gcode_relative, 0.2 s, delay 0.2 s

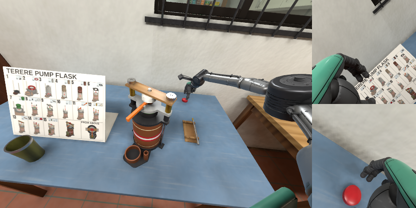R 696 -463 50, 0 1 -100, 89 -45 -1, 61, tips 14 9 124, 24 85 125, 6 85 125, -10 40 66, -21 39 60. L 428 373 469, 29 -20 -94, -76 54 -35, 40, tips 15 -19 124, 24 -74 126, 6 -74 125, -10 -41 66, -21 -39 60. Base. Head -19 27. Camera 191 -29 469, 71 -29 -64, -31 -95 8

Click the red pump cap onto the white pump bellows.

T1 G91 G1 X-0.5 Y0.2 Z-13.2 A0.0 B0.0 C0.0 S61.6
